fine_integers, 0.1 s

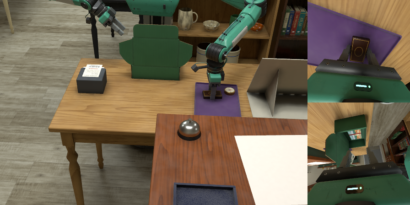R 476 -90 207, -6 70 -71, -99 -10 -1, 49. L 674 371 20, 0 0 -100, -99 -17 0, 51. Base. Camera 2074 331 954, -80 -13 -58, -16 99 0
47609,-8973,20730,-18592,16743,7595,4853,67430,37063,2029,-24010,20212,-34,5129,0,0,0

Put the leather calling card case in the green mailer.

47616,-8967,20727,-18609,16718,7590,4853,67388,37114,2022,-24017,20224,-30,4553,-4,-1,1
